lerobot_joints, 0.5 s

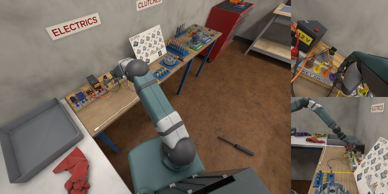R joints -14 58 75 2 0, 767 196 912, 14 4 -99, 96 24 14, 0, tips 17 34 107, 19 55 107, 7 44 70. Torso joints 687. Base. Camera 9 151 1629, 56 -18 -81, -30 -95 0
{"j1.pos": -14.3, "j2.pos": 58.2, "j3.pos": 74.9, "j4.pos": 1.8, "j5.pos": 0.3, "grip.pos": 0, "thumb_x.pos": 17.2, "thumb_y.pos": 34.2, "thumb_z.pos": 106.5, "index_x.pos": 18.8, "index_y.pos": 54.8, "index_z.pos": 107.0, "middle_x.pos": 6.6, "middle_y.pos": 43.7, "middle_z.pos": 70.0, "t1.pos": 686.6, "forward.pos": 0.0, "left.pos": 0.0, "turn_left.pos": 0.0}

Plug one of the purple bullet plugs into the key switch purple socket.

{"j1.pos": -14.3, "j2.pos": 60.4, "j3.pos": 74.4, "j4.pos": 0.2, "j5.pos": 0.0, "grip.pos": 0, "thumb_x.pos": 19.1, "thumb_y.pos": 44.8, "thumb_z.pos": 101.4, "index_x.pos": 21.0, "index_y.pos": 45.2, "index_z.pos": 102.3, "middle_x.pos": 6.6, "middle_y.pos": 43.7, "middle_z.pos": 68.9, "t1.pos": 686.1, "forward.pos": 0.0, "left.pos": 0.0, "turn_left.pos": 0.0}
